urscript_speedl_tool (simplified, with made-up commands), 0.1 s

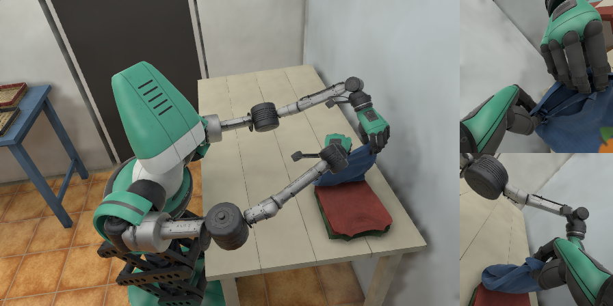R 262 748 822, 22 91 34, 22 -39 90, 3, tips 15 39 123, 23 58 126, 4 57 125, -13 54 123, -28 52 109. L 388 755 846, 12 98 -13, -28 16 95, 0, tips 14 -41 123, 16 -57 126, 3 -54 125, -12 -49 121, -27 -50 109. Base. Camera 1751, -7 65 76, 99 11 0

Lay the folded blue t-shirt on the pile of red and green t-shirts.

right: speedl(in_tool([-0.019, -0.083, 0.011, 0.08, 0.00, -0.06]), a=5)
right: rq_move(255)
right: set_thumb([0.000, 0.000, 0.000])
right: set_index([0.000, 0.000, 0.000])
right: set_middle([0.000, 0.000, 0.000])
right: set_ring([0.000, 0.000, 0.000])
right: set_little([0.000, 0.000, 0.000])
left: speedl(in_tool([0.020, -0.073, 0.047, 0.02, -0.03, -0.04]), a=5)
left: rq_move(255)
left: set_thumb([0.000, 0.000, 0.000])
left: set_index([0.000, 0.000, 0.000])
left: set_middle([0.000, 0.000, 0.000])
left: set_ring([0.000, 0.000, 0.000])
left: set_little([0.000, 0.000, 0.000])
set_base([0.000, 0.000, 0.00])
